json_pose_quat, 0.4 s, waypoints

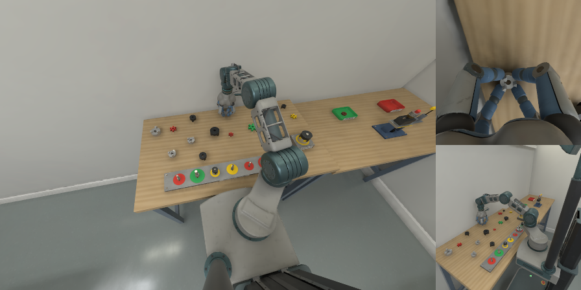R 688 -53 17, 0 0 -100, -62 78 0, 25, tips 0 -23 156, 22 0 156, 0 22 156, -22 0 156. Base. Head -12 56. Camera 9 148 686, 54 -12 -83, -21 -98 0
{"arm": {"position": [0.688, -0.053, 0.017], "rotation": [0.000, 0.330, -0.944, 0.000], "gripper": 0.025, "thumb": [0.000, -0.023, 0.156], "index": [0.022, 0.000, 0.156], "middle": [0.000, 0.022, 0.156], "ring": [-0.022, 0.000, 0.156]}, "base": [0.000, 0.000, 0.000], "head": [-0.215, 0.979]}

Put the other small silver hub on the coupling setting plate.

{"arm": {"position": [0.685, -0.053, 0.028], "rotation": [0.001, 0.324, -0.946, 0.000], "gripper": 0.011, "thumb": [0.000, -0.018, 0.154], "index": [0.013, 0.000, 0.152], "middle": [0.000, 0.012, 0.152], "ring": [-0.012, 0.000, 0.152]}, "head": [-0.212, 0.976]}
